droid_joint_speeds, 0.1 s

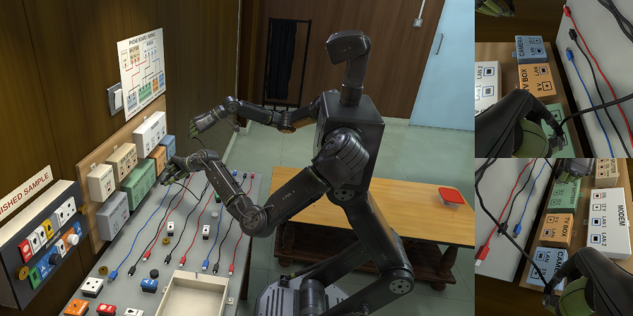R joints 40 43 -29 96 51 -55 -54, 624 -274 156, 66 -28 -70, 40 91 1, 3, tips 15 35 124, 16 59 126, 7 45 64, -10 42 57, -22 41 52. L joints 42 14 -44 89 15 -57 -34, 634 46 103, 69 30 -66, -40 92 -1, 2, tips 15 -35 124, 16 -60 125, 7 -45 64, -10 -42 57, -21 -41 52. Torso joints 420. Base. Camera 215 1097 794, 13 -88 -46, -98 -17 5

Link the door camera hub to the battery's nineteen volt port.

[0.12, 0.00, -0.11, -0.32, 0.84, 0.08, -1.04, 1.00, 0.000, 0.000, 0.000, 0.000, 0.000, 0.000, 0.000, 0.000, 0.000, 0.000, 0.000, 0.000, 0.000, 0.000, 0.000, 0.13, 0.14, -0.19, -0.19, 0.86, 0.48, -0.68, 1.00, 0.000, -0.013, -0.010, -0.001, 0.020, -0.010, 0.000, 0.000, 0.000, 0.000, 0.000, 0.000, 0.000, 0.000, 0.000, 0.000, 0.000, 0.000, 0.00]
